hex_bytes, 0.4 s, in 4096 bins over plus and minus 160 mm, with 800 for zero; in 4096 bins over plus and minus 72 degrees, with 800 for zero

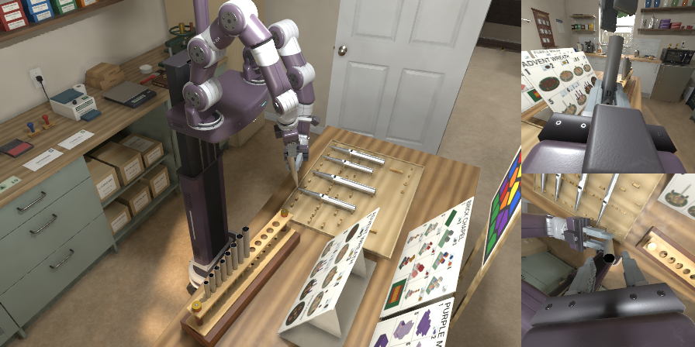R 102 774 1086, 13 95 29, 15 27 -95, 48. L 117 887 1123, -22 -9 -97, -97 14 20, 24. Base. Camera 1147, 0 63 77, 100 0 0

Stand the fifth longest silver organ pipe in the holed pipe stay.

7DD7FF8988008008007D5800800800800800800D06800800800
